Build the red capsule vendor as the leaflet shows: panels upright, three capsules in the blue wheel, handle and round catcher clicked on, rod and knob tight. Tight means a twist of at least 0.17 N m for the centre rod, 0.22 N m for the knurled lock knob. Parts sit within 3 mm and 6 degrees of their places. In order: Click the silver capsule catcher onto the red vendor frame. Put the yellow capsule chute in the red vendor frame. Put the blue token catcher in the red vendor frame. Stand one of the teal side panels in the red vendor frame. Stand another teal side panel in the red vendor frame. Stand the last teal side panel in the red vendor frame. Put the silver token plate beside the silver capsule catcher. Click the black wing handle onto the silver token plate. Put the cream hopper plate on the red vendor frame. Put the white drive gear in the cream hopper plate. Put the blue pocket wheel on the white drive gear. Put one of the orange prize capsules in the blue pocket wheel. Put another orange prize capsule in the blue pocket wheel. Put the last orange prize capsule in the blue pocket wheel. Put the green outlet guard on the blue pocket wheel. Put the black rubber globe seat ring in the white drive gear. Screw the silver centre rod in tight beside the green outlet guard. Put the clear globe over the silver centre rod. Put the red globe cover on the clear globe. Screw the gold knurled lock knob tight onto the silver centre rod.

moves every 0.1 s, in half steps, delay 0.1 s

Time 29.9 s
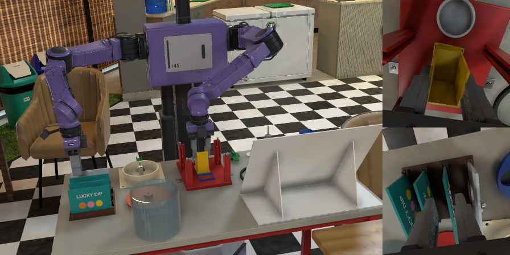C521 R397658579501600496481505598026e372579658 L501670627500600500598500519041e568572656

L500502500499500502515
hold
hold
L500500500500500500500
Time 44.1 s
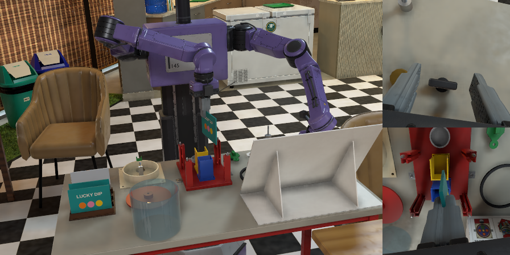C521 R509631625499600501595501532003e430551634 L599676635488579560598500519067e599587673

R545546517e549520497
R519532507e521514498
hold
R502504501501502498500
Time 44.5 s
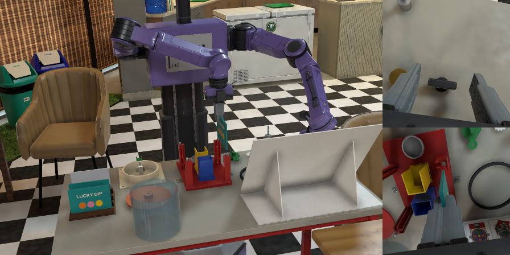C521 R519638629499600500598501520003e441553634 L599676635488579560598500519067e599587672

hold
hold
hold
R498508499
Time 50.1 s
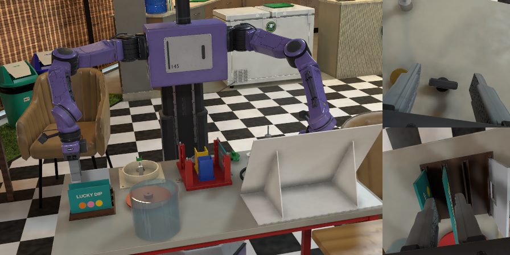C521 R399658569501600496481504598026e380579649 L599676635488579560598500519067e599587673

hold
R500514500
R502526501
R502542501
R500550500
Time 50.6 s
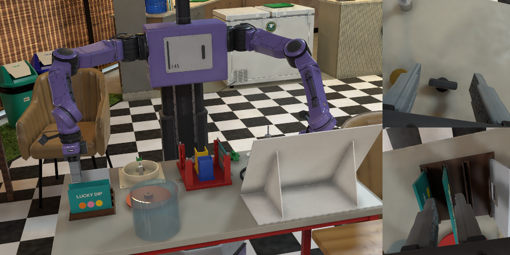C521 R399660569501600496481504598026e380580649 L599676635488579560598500519067e599587673

R500548500
R499540502
R500524500
hold
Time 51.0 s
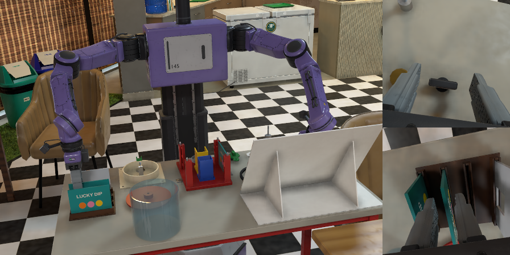C521 R399667569501600496481504598026e382582647 L599676635488579560598500519067e599587673

R500504500
hold
R500500500500500500474
hold
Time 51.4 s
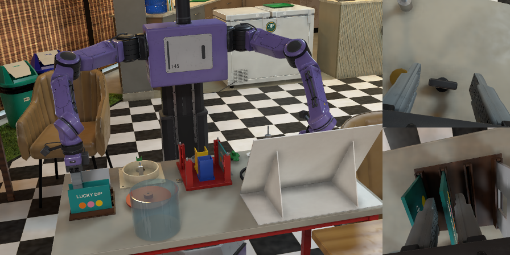C521 R399669569501600496481504598026e382583647 L599676635488579560598500519067e599587673

R500500500
hold
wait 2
R500482500
R504462501
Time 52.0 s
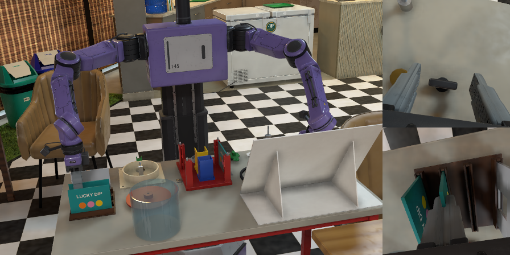C521 R399669569501600496481504598003e382583647 L599676635488579560598500519067e599587673

R517432505
R538414513e481470516
R569410521e486472513
R594416528
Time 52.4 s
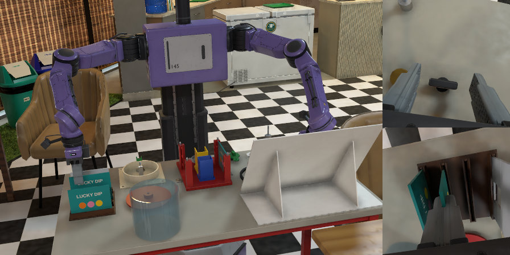C521 R401661569501600495481505598003e380579649 L599676635488579560598500519067e599587673

R613428533502500501500
R623438534
R631444538504500499500
R632448539e529472477
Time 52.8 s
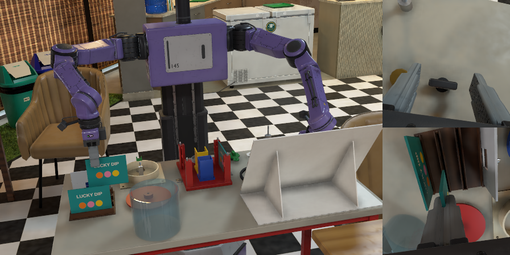C521 R417649574500600495481505598003e380575649 L599676635488579560598500519067e599587673

R632452539e537474471
R632456539e545476467
R634458539502500501500e551474464
R634460539e558476462
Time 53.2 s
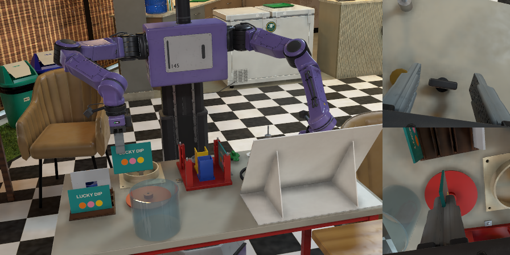C521 R438641580500600497481503598003e385570645 L599676635488579560598500519067e599587672

R636464540502500501500
R634468541504500499500
R636472542
R636474540e584478465
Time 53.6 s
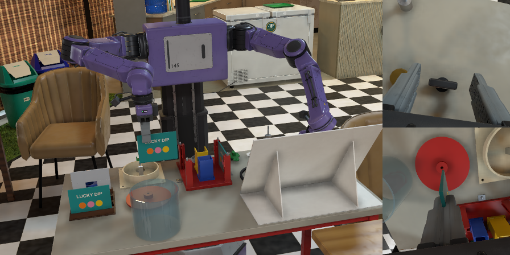C521 R459635586500600498481502598003e395566639 L599676635488579560598500519067e599587672

R638480540
R638488540502500501500
R634502539
R625518537e600504478
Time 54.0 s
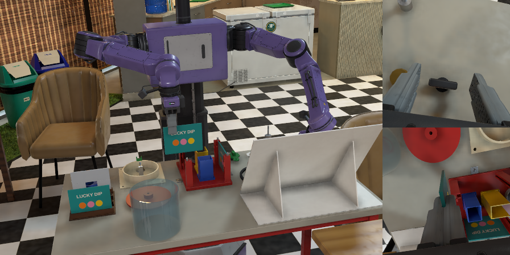C521 R481632592500600499481501598003e409562634 L599676635488579560598500519067e599587672

R592534528501500498500
R555544517
R523536508
hold
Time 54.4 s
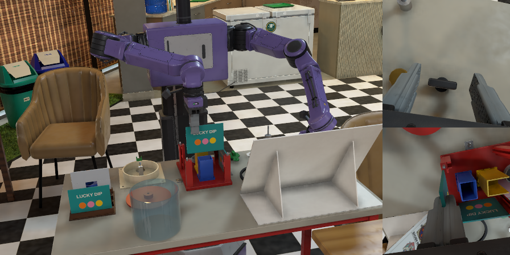C521 R497636597499600500481500598003e423563631 L599676635488579560598500519067e599587673

hold
hold
hold
R500510500
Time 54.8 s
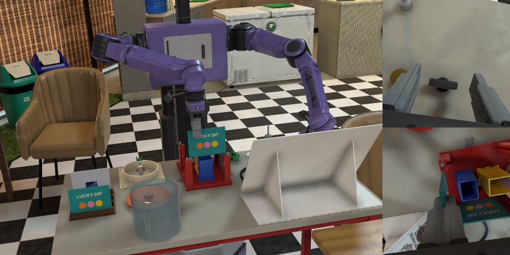C521 R498639597500600500481500598003e423564631 L599676635488579560598500519067e599587672

R500518500
R498524499502498501500
R500528500
R500544500
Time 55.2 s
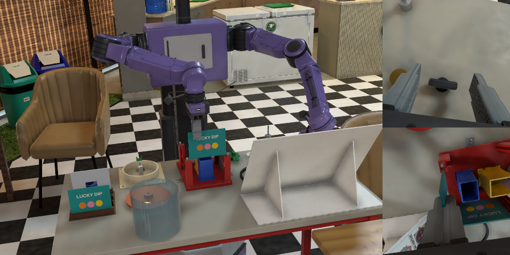C521 R498641597500600500481500598003e424565630 L599676635488579560598500519067e599587673

R499564502500500500500e504536495
R500586500e508548494
R500598500e510554494
R500598500e514552495
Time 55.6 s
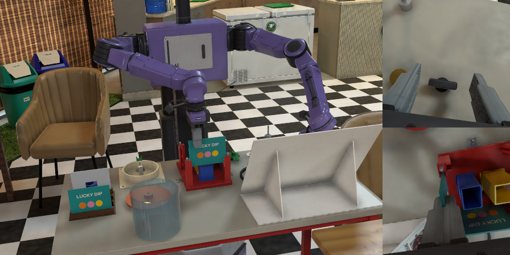C521 R498649597500600501481499598003e425570629 L599676635488579560598500519067e599587673

R500588500e514548495
R500566500e511536499
R500544500e506526500
R500524500
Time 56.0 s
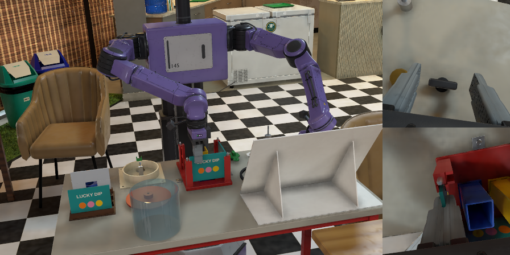C521 R498664597499600501481499598003e427578629 L599676635488579560598500519067e599587673

hold
hold
hold
R500502500500500500517
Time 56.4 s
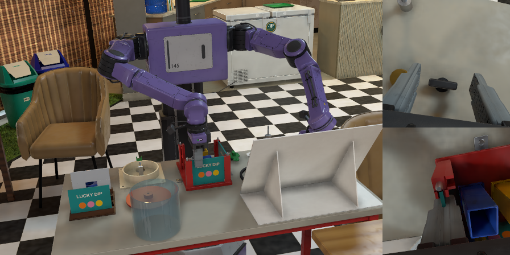C521 R498666597500600500481500598003e428580629 L599676635488579560598500519067e599587673

hold
hold
hold
R499488502
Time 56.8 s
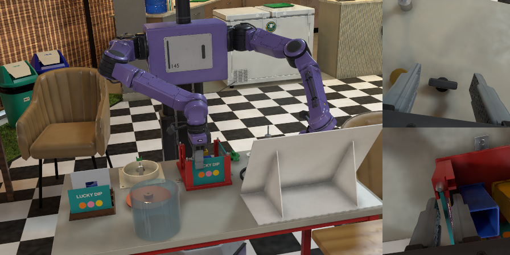C521 R498667597499600500481500598020e428580629 L599676635488579560598500519067e599587673

R498468499
R487442494
R466418487
R436414476498500499506e435456509
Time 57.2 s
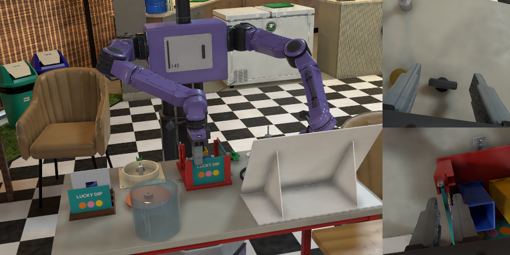C521 R497661597500600500481500598020e427577629 L599676635488579560598500519067e599587673

R404424463e413468515
R378444454
R364462446
R358474444500500500500e407494530
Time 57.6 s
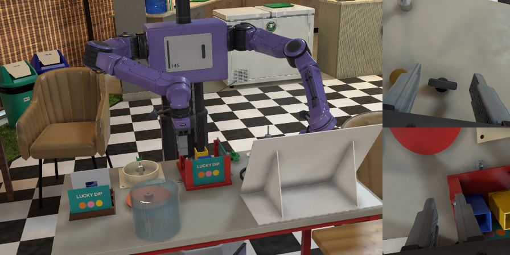C521 R483650591500600499481501598026e415571631 L599676635488579560598500519067e599587672

R356482443498500501500e412504532
R356486443
R356492443
R354496443498500499500
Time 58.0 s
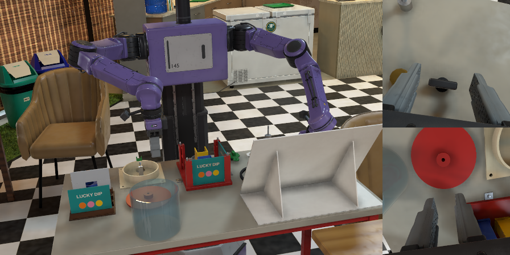C521 R460647582500600498481502598026e400571636 L599676635488579560598500519067e599587672

R356500443e443512532
R356504442498500499500e453516528
R356508443e463522523
R356514443498500501500
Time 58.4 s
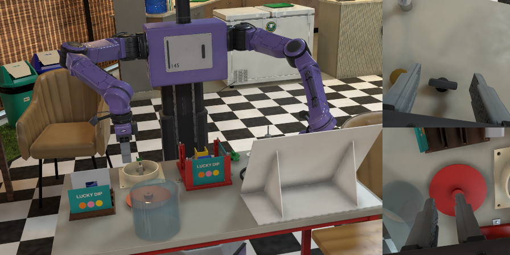C521 R438647573501600498481503598026e391572641 L599676635488579560598500519067e599587672

R356518443
R358526444496502501500
R362534445
R382544455
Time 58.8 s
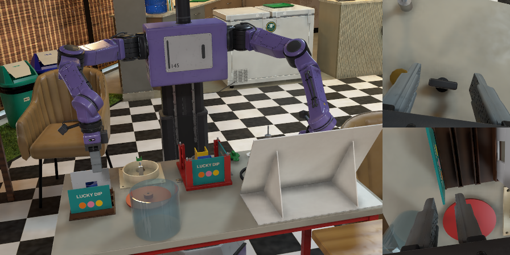C521 R415650564501600497481503598026e388576643 L599676635488579560598500519067e599587673

R415550468
R451546480
R478530490
hold
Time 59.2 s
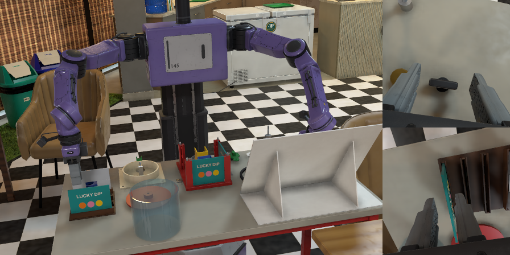C521 R402657559501600496481504598026e390580641 L599676635488579560598500519067e599587672

hold
hold
hold
R502512501e499514502
R501526502500498500500e502516501
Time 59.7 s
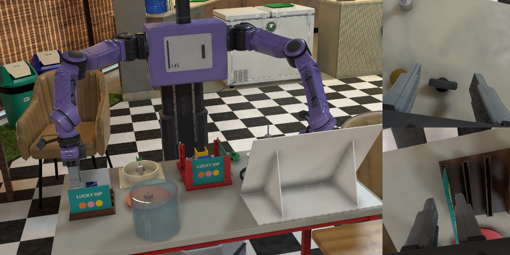C521 R401659558501600496481504598026e390581641 L599676635488579560598500519067e599587672

R501542502e507524498
R500552500
R500548500
R498540499
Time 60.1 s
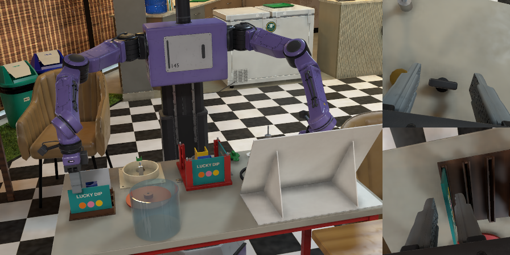C521 R401665558501600496480504598026e391584640 L599676635488579560598500519067e599587672

R500524500
hold
hold
hold
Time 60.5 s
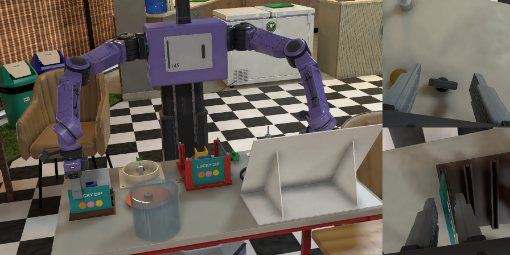C521 R401669558501600496480504598026e393586640 L599676635488579560598500519067e599587672

R500500500498500499474
hold
hold
hold
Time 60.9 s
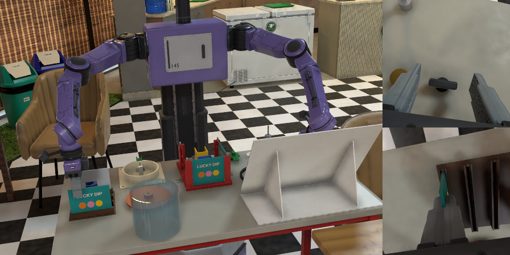C521 R401669558501600495480505598003e392586640 L599676635488579560598500519067e599587672

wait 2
R500480500
R503456503500502500500
R519428516500510500500
R540412530502520501500
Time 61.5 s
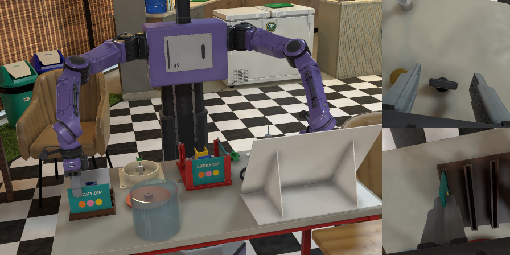C521 R401667558501600495481505598003e391585640 L599676635488579560598500519067e599587672

R561414550502534501500
R580424564502544499500e461456529
R590438573502550499500e465464530
R595446576504552499500
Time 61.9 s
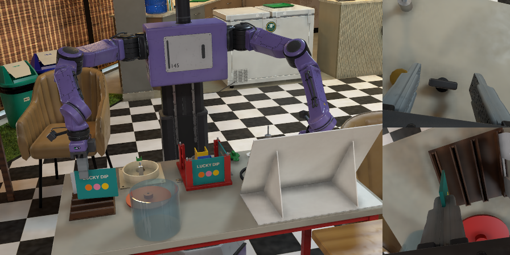C521 R409654564500600495495505600003e385577644 L599676635488579560598500519067e599587672

R597452577504552499500
R599458577504554499500
R599462577504554499500
R599464577502554499500e504474501
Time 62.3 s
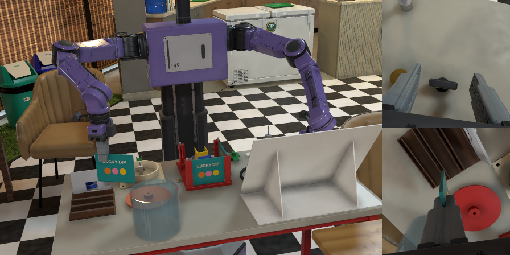C521 R424646576499600496523504597003e382571648 L599676635488579560598500519067e599587672

R597466577502554499500
R597468577502554499500
R597470577502554499500
R599472577502552499500
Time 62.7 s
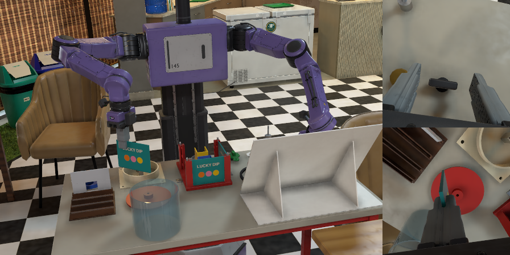C521 R439640588498600497551504586003e383567648 L599676635488579560598500519067e599587673

R599474577503552497500e531466484
R599476577503552497500e536466481
R597480577503554497500e543466479
R597482577502554499500e550462478
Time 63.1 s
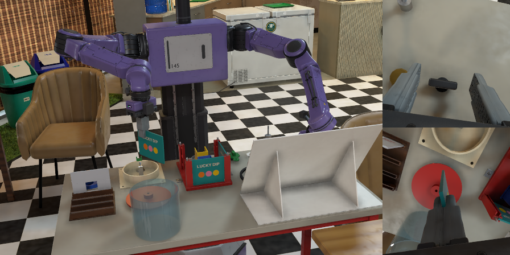C521 R455636600498600498573502568003e387561645 L599676635488579560598500519067e599587673

R596486574502554499500e556462478
R598488575502552499500e562460478
R598498575501552496500e570462478
R592506571501550496500e570468480
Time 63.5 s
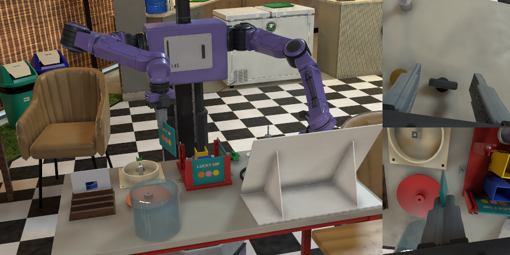C521 R470634611498600500590502544003e396555642 L599676635488579560598500519067e599587672

R571524557501540498500e557484481
R546536538501526498500
R524532519501514498500
hold
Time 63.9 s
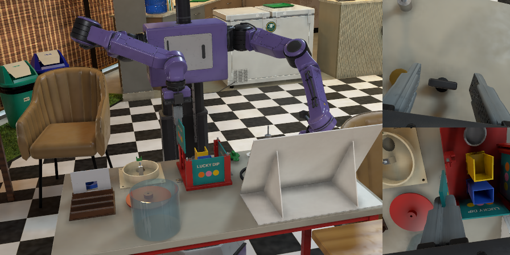C521 R482636621499600500598501522003e406551638 L599676635488579560598500519067e599587673

hold
hold
hold
hold
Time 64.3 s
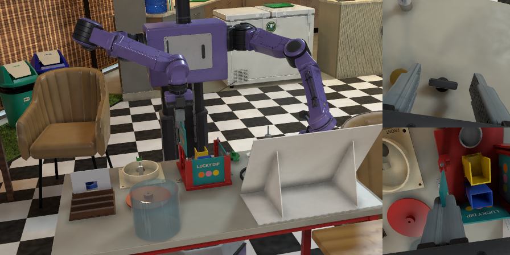C521 R484639622500600500598500519003e407552638 L599676635488579560598500519067e599587672

R500510500
R498518499
R498524501
R498528499
R500544500
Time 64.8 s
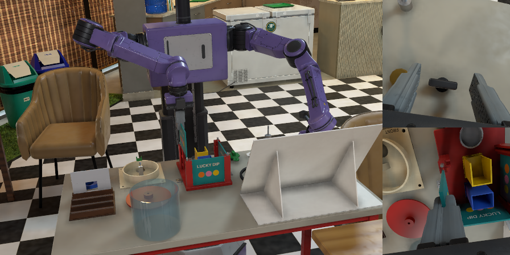C521 R483641622500600501598500519003e408553637 L599676635488579560598500519067e599587673

R500564500e513532485
R500584500e518544480
R500598500e519554478
R500598500e518554480
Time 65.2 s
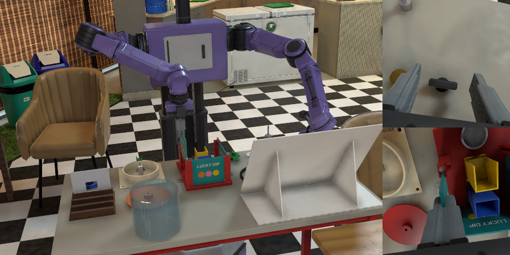C521 R483649622500600501598500519003e410557635 L599676635488579560598500519067e599587673

R499588502
R499566502
R500542500
R500522500
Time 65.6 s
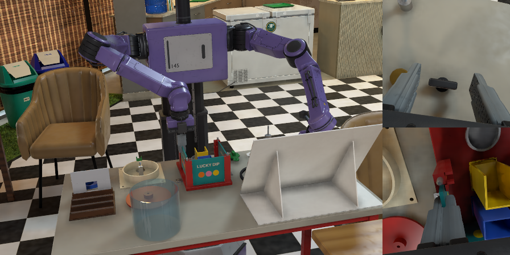C521 R483664622500600501598500519003e413565632 L599676635488579560598500519067e599587673

hold
hold
hold
hold
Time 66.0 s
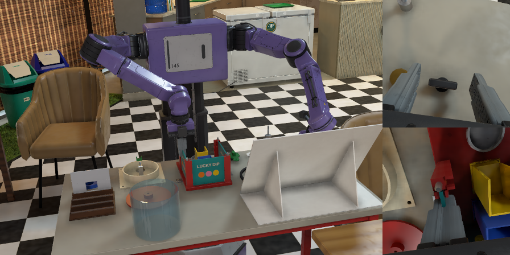C521 R483666622500600500598500519003e414566632 L599676635488579560598500519067e599587673

R500502500500500500517
hold
hold
hold
R500496500
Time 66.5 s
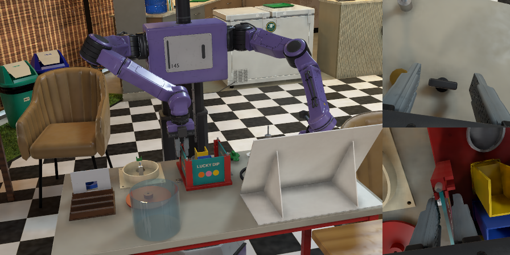C521 R484667622500600500598500519020e414566632 L599676635488579560598500519067e599587673

R500480500
R496458499500498500500
R477438492500488500500e462472517
R454426485500478500506e437472526
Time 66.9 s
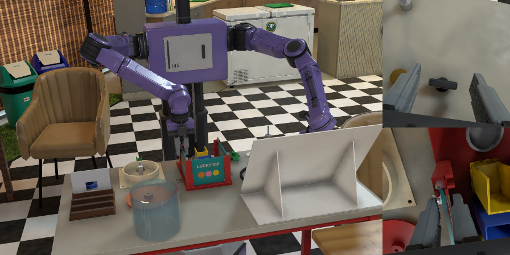C521 R483663622500600500598500520020e412563633 L599676635488579560598500519067e599587672

R430436476500464500500e418484533
R413450470500456500500e406494540
R402466464500450500500e409504543
R396476463499448502500e408514547
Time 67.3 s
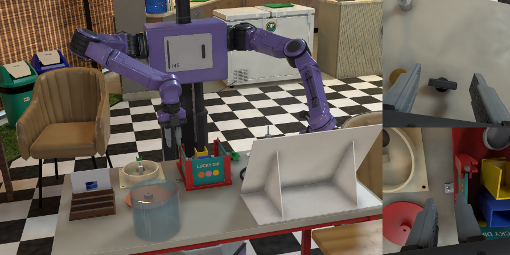C521 R475654619500600500594500535026e402561637 L599676635488579560598500519067e599587672

R394482462499448502500e416516549
R394486464499448502500e422522551
R394490464499448502500e427524552
R396492463499448502500e434526552
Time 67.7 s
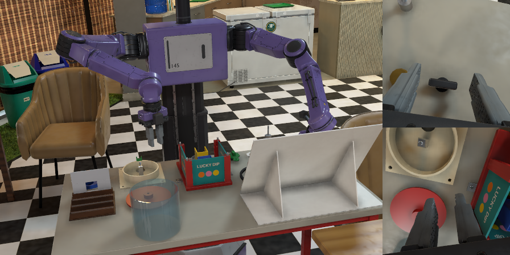C521 R459651613501600500580500559026e387563645 L599676635488579560598500519067e599587672

R396494463499448502500e440526552
R396496463499448502500e447528550
R394496462499448502500
R394498464499446502500
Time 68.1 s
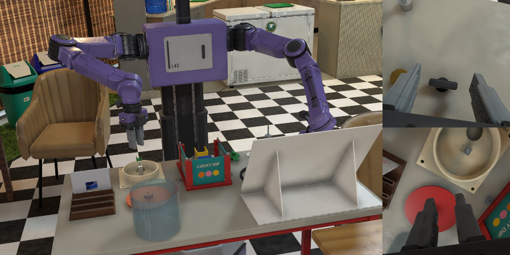C521 R440649606500600500557500582026e375569655 L599676635488579560598500519067e599587672

R394500462500448500500
R396502463500448500500
R396506463499448502500
R396508463499448502500
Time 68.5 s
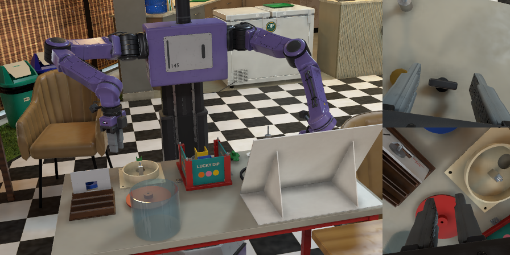C521 R426649601501600500535500594026e371571660 L599676635488579560598500519067e599587672

R396510465499446502500
R396514465499448502500
R398520465499448502500
R404528465499450502500
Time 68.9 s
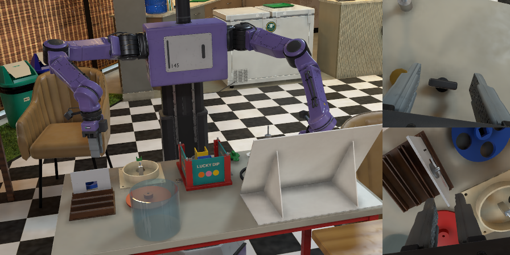C521 R409651595500600500507500600026e368573665 L599676635488579560598500519067e599587672

R423538472500460500500
R447542481500472500500
R472534490
hold
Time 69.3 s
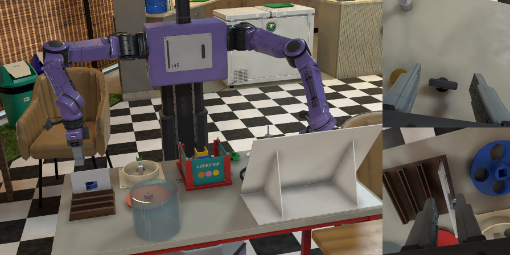C521 R396656590500600501484499599026e367575665 L599676635488579560598500519067e599587672

hold
hold
hold
R500512500
